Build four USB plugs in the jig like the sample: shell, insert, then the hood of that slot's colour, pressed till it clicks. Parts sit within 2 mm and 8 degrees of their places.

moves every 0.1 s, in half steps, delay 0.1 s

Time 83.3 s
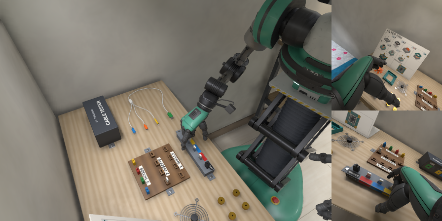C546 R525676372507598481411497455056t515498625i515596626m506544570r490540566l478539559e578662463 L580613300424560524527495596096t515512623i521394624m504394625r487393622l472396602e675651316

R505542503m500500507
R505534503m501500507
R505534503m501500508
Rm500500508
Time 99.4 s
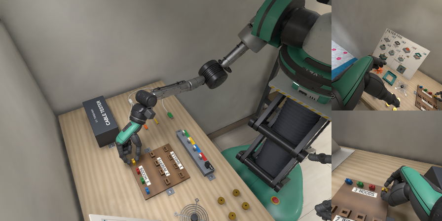C546 R469675354519586452407500463007t515532624i515564626m506544574r490540566l479539559e549648437 L579613299424560524527495596096t515512623i521394624m504394625r487393622l472396602e675651315

R500504502t500504500i500494500
Rt500501499i500496499
Rt500506498i501493498m500500499r500500499l500500499
Rt500502500i501497500m499500500r499500500l501500500
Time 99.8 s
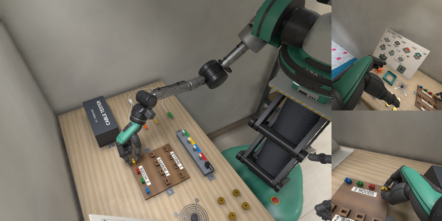C546 R469676355519586452407500463000t515536624i516558625m506544574r490540566l479539560e549648437 L579613299424560524527495596096t515512623i521394624m504394625r487393622l472396602e675651315

Rt500501500i500498500r500500499
Rt501505499i501494498m500500498r500500498l500501498
Rt501507498i501493497m501500497r500500497l500500497
Rt501508497i501492497m501500497r500500497l501500497
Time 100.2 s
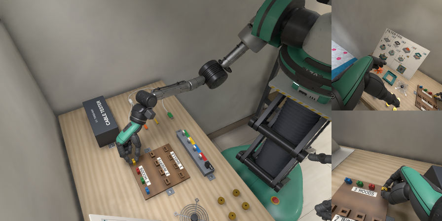C546 R469676355519586452407500463000t515536624i516556625m506544572r490540564l479539558e549648437 L579613299424560524527495596096t515512623i521394624m504394625r487393622l472396602e675651315

Ri501493498m500500497r500500497l501501498
R500492500m500500497r500500497l501501498
R500480500m500500497r500500497l500500498
R504466501t500507498m500500497r500500497l500500498
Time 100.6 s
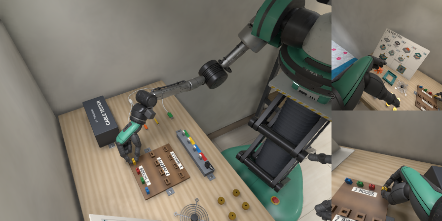C546 R469674354519586452407500463000t515537623i516556625m507544569r490540560l479540555e549648437 L579613299424560524527495596096t515512623i521394624m504394625r487393622l472396602e675651315

R511454504
R533456512m500500497r500501498l500501498
R561470526
R588488535m500500497r500501498l500501498
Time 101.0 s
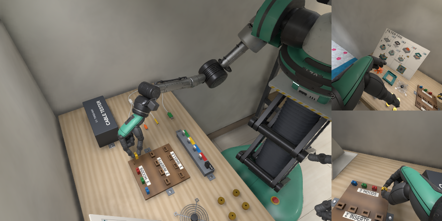C546 R475666357519586452407500463000t515537624i516556625m507544565r490541558l478541552e551650441 L579613299424560524527495596096t515512623i521394624m504394625r487393622l472396602e675651315

R600496539
R607500542500498498500
R607502544t501508498m500501499r500501499
R607504544
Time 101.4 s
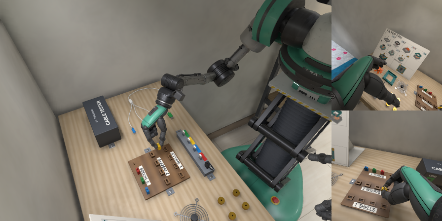C546 R497665366518586452407499463000t515537624i516556625m507544563r490541556l478541551e565659454 L579613299424560524527495596096t515512623i521394624m504394625r487393622l472396602e675651316

R609504541
R596504538t501507498r499501500
R579502531
R548502520
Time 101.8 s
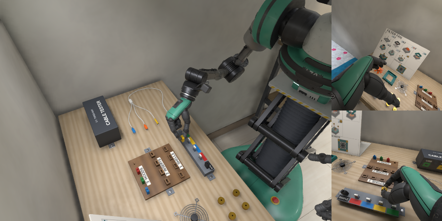C546 R515666373518586453407499463000t515537624i516556625m507545563r490542556l478541551e576662463 L579613299424560524527495596096t515512623i521394624m504394625r487393622l472396602e675651315

R520502509500500498500
hold
hold
hold
